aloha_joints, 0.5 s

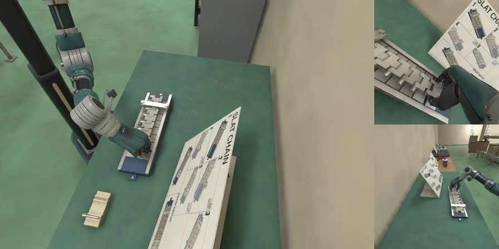R joints -10 19 108 83 34 -81 -53, -11 -675 941, 0 -1 -100, 62 -79 1, 23, tips 15 21 125, 15 73 126, 7 45 62, -10 43 56, -22 41 51. Torso joints 889. Base. Camera -145 -1059 1611, 40 43 -81, 75 -66 2
[-0.171, 0.333, 1.880, 1.449, 0.587, -1.413, -0.921, 0.24, 0.015, 0.021, 0.125, 0.015, 0.073, 0.126, 0.007, 0.045, 0.062, -0.010, 0.043, 0.056, -0.022, 0.041, 0.051, 0.889, 0.000, 0.000, 0.000]

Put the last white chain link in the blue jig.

[-0.164, 0.322, 1.874, 1.459, 0.584, -1.410, -0.918, 0.08, 0.016, 0.033, 0.123, 0.016, 0.060, 0.124, 0.007, 0.045, 0.062, -0.010, 0.044, 0.055, -0.021, 0.041, 0.052, 0.889, 0.000, 0.000, 0.000]
